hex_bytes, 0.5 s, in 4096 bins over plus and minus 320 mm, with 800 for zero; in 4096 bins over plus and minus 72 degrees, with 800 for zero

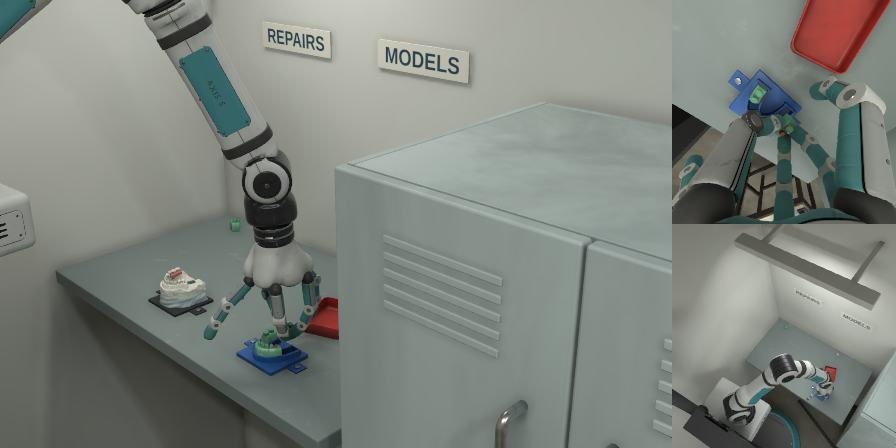R -94 633 1154, 6 100 4, 54 0 -84, 13, tips 0 -13 147, 56 -18 147, 9 12 148, -9 13 147, -111 -36 129. Base. Camera 695, -1 37 93, 100 2 0

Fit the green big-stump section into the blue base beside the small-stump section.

7FF7F48157BE80B7FCFF9800800800800800800800800800800800800800800800800800800
